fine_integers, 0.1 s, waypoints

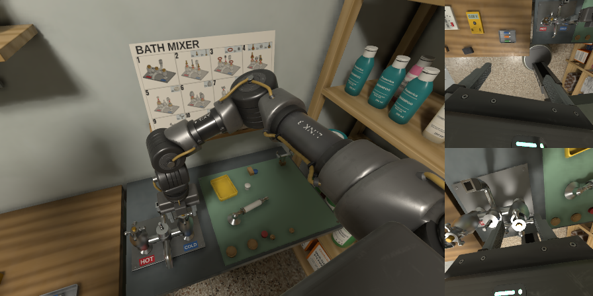R 479 -79 149, 1 -1 -100, -15 -99 0, 61. L 400 271 531, 0 0 -100, -39 -92 0, 110. Base. Head -27 43. Camera 124 -38 761, 65 -33 -69, -46 -89 0
47884,-7937,14913,31270,-2406,100,6083,39977,27063,53123,30763,-6266,-3,11000,0,0,0,-4757,7575

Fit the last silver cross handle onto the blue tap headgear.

47900,-7927,14398,31371,-2553,38,5083,39956,27108,53108,30779,-6279,14,11000,21,0,5,-4736,7579
